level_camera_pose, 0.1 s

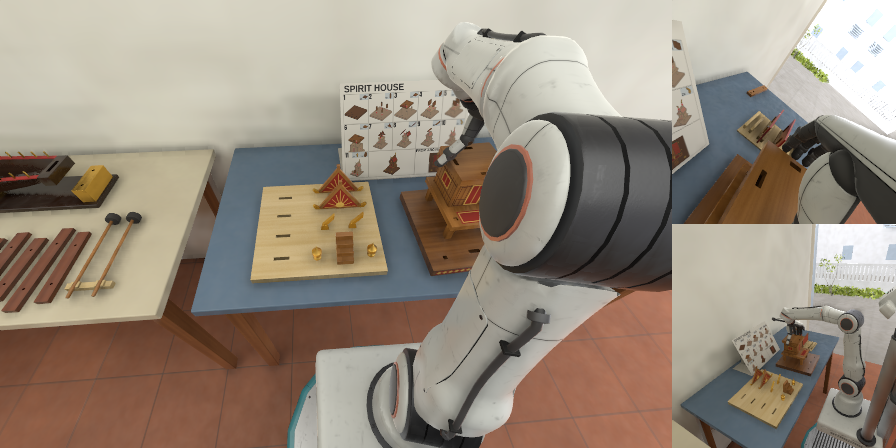R 370 429 562, 8 100 -1, 99 -7 15, 136, tips 22 -41 161, 31 140 178, 5 138 179, -20 134 173, -41 164 133. Base. Head -4 51. Camera 615, 0 78 63, 100 0 0
R592607391508600499599493515136t500500500i500500500m500500500r500500500l500500500 B500500500 E500500

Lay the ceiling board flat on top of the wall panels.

R592606391t498488487i498523489m501527488r501529490l497515484
